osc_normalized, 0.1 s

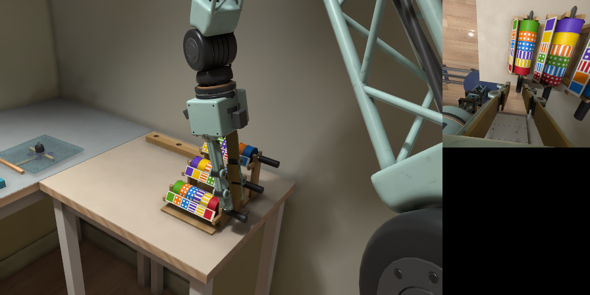R 471 -391 105, -24 -1 -97, 1 -100 0, 37. Base. Camera 100 252 596, 48 -76 -44, -83 -56 7

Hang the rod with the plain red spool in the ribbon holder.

[0.000, 0.075, 0.120, 0.000, 0.000, 0.000, 0.12, 0.000, 0.000, 0.000]
